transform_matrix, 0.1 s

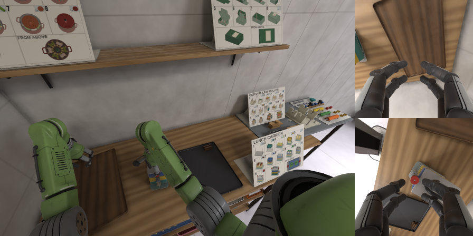R 466 -37 1077, 0 0 -100, 92 39 0, 33, tips 18 -25 147, 18 25 147, -18 24 147, -18 -25 146. L 592 290 1110, 17 3 -99, 16 99 6, 27, tips 18 21 147, 18 -21 147, -18 -22 147, -18 22 147. Base. Camera 114 -27 1680, 72 -25 -65, -32 -95 0
right matrix: -0.389 0.921 -0.003 0.466 0.921 0.389 0.004 -0.037 0.004 -0.001 -1.000 1.077; gripper: 0.033; thumb: 0.018 -0.025 0.147; index: 0.018 0.025 0.147; middle: -0.018 0.024 0.147; ring: -0.018 -0.025 0.146
left matrix: -0.973 0.159 0.169 0.592 0.166 0.986 0.030 0.290 -0.162 0.057 -0.985 1.110; gripper: 0.027; thumb: 0.018 0.021 0.147; index: 0.018 -0.021 0.147; middle: -0.018 -0.022 0.147; ring: -0.018 0.022 0.147
base: 0.000 0.000 0.000

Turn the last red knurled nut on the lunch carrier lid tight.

right matrix: -0.621 0.784 0.004 0.466 0.784 0.621 0.001 -0.038 -0.002 0.003 -1.000 1.077; gripper: 0.034; index: 0.018 0.024 0.147; ring: -0.018 -0.024 0.146
left matrix: -0.973 0.159 0.169 0.592 0.166 0.986 0.029 0.290 -0.162 0.057 -0.985 1.110; thumb: 0.018 0.022 0.147; ring: -0.018 0.021 0.147
